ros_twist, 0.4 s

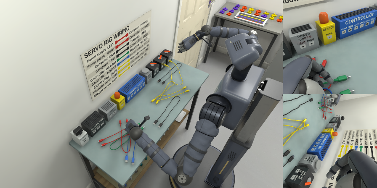R 498 -300 272, 66 -3 -75, 3 100 -2, 9, tips 15 30 124, 15 64 126, 6 43 74, -10 40 66, -21 38 59. L 450 304 56, -9 -49 -87, -98 18 0, 12, tips 15 -28 125, 15 -65 126, 6 -44 74, -10 -40 66, -22 -39 60. Base. Camera -2 913 1172, 39 -56 -73, -82 -57 0

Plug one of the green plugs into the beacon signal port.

right_twist: {linear: {x: 0.000, y: 0.000, z: 0.000}, angular: {x: 0.00, y: 0.00, z: 0.00}}
right_gripper: {position: 0.009}
right_thumb: {thumb_x: 0.000, thumb_y: 0.000, thumb_z: 0.000}
right_index: {index_x: 0.000, index_y: 0.000, index_z: 0.000}
right_middle: {middle_x: 0.000, middle_y: 0.000, middle_z: 0.000}
right_ring: {ring_x: 0.000, ring_y: 0.000, ring_z: 0.000}
right_little: {little_x: 0.000, little_y: 0.000, little_z: 0.000}
left_twist: {linear: {x: -0.012, y: -0.059, z: -0.077}, angular: {x: 0.00, y: 0.00, z: 0.00}}
left_gripper: {position: 0.011}
left_thumb: {thumb_x: 0.000, thumb_y: 0.000, thumb_z: 0.000}
left_index: {index_x: 0.000, index_y: 0.000, index_z: 0.000}
left_middle: {middle_x: 0.000, middle_y: 0.000, middle_z: 0.000}
left_ring: {ring_x: 0.000, ring_y: 0.000, ring_z: 0.000}
left_little: {little_x: 0.000, little_y: 0.000, little_z: 0.000}
cmd_vel: {linear: {x: 0.000, y: 0.000}, angular: {z: 0.000}}
